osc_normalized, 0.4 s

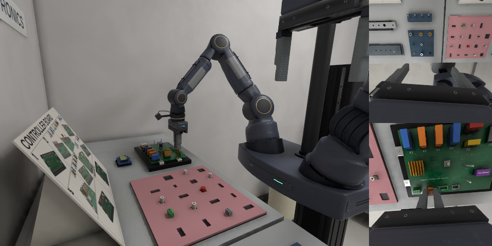R 415 -296 52, 0 0 -100, 10 -99 0, 14. L 392 289 358, 0 0 -100, 0 -100 0, 110. Base. Camera 686 510 347, -35 -91 -21, -94 35 1

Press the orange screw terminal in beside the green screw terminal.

[0.006, 0.003, -0.021, 0.000, 0.000, 0.000, 1.00, 0.000, 0.000, 0.000, 0.000, 0.000, 0.000, -1.00, 0.000, 0.000, 0.000]
